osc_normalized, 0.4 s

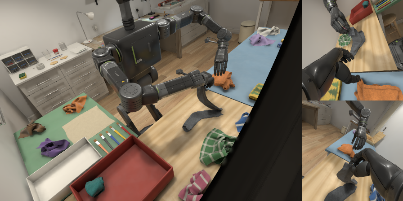R 378 137 995, -22 26 -94, -5 96 27, 0, tips 16 45 122, 21 59 125, 4 57 124, -13 54 122, -28 56 109. L 347 350 968, 3 -7 -100, -40 91 -7, 60, tips 15 -9 124, 21 -84 125, 4 -84 125, -13 -85 122, -28 -87 109. Base. Camera 843 -561 1619, -63 44 -64, 68 72 -17

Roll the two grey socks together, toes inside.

[0.022, -0.147, -0.128, -0.082, -0.039, -0.007, 1.00, 0.000, 0.000, 0.000, 0.000, 0.000, 0.000, 0.000, 0.000, 0.000, 0.000, 0.000, 0.000, 0.000, 0.000, 0.000, 0.000, 0.000, 0.000, 0.000, 0.000, 0.000, -0.25, 0.000, 0.000, 0.000, 0.000, 0.000, 0.000, 0.000, 0.000, 0.000, 0.000, 0.000, 0.000, 0.000, 0.000, 0.000, 0.000, 0.000, 0.000]
